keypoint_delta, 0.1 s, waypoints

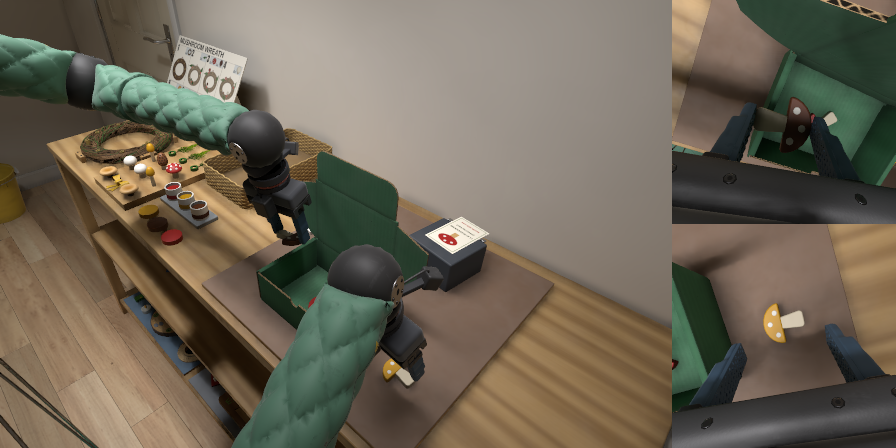R 88 549 414, 26 94 23, 64 1 -77, 80. L -88 496 648, 18 98 13, 82 -7 -57, 55. Base. Camera 643, 0 59 80, 100 0 0

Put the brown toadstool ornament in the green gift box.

R502502500499500499501500501 L548532479499499525509493519 B500500500
